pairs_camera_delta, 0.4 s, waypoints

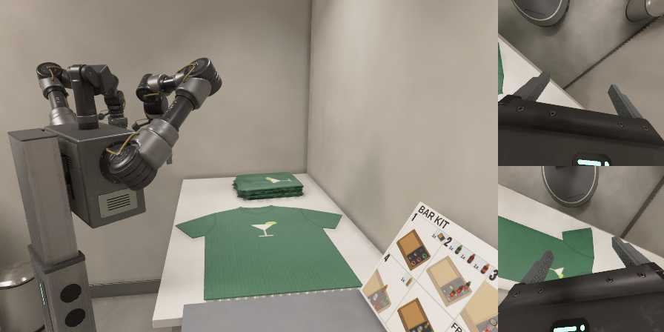R -346 -31 1377, 2 96 28, -68 -19 70, 110. L -630 -120 1708, 2 96 28, -68 -19 70, 110. Base. Camera 1470, -2 -96 -27

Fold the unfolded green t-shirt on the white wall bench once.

R: position x=+6 y=+1 z=+5 rotation rx=-0.3 ry=-0.1 rz=+0.4 | L: position x=+7 y=+1 z=+6 rotation rx=-0.3 ry=-0.1 rz=+0.4 | base forward=+94 left=-3 turn_left=-4.1
